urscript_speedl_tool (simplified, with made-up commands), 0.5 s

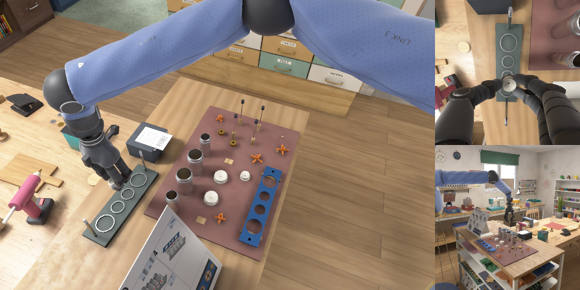R -299 754 484, 0 100 0, 89 0 -45, 21, tips 0 -21 176, 15 22 177, -15 22 178. Base. Camera 909, 2 77 63, 100 -2 0

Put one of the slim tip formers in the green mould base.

speedl(in_tool([-0.040, -0.010, 0.156, 0.00, -0.01, -0.04]), a=5)
rq_move(245)
set_thumb([0.000, 0.000, 0.000])
set_index([0.000, 0.000, 0.000])
set_middle([0.000, 0.000, 0.000])
set_base([0.000, 0.000, 0.000])
